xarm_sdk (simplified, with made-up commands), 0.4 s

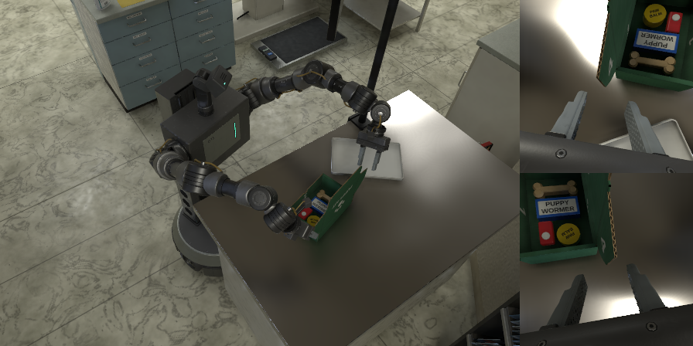R 711 -167 166, 21 51 -84, 97 2 25, 51. L 706 211 168, 23 -48 -85, -97 -5 -23, 48. Base. Camera 1059 -792 1423, -40 45 -80, 75 66 -1
right.set_servo_cartesian([711.4, -166.6, 166.4, 163.2, -29.1, 99.3])
right.set_gripper_position(394)
left.set_servo_cartesian([706.4, 211.1, 167.6, -164.7, -28.5, -94.4])
left.set_gripper_position(374)
base.move(0.0, 0.0, 0.0)

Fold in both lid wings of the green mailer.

right.set_servo_cartesian([711.3, -167.5, 166.4, 163.2, -29.2, 99.1])
left.set_servo_cartesian([710.4, 206.0, 166.4, -163.5, -28.7, -97.2])
left.set_gripper_position(397)
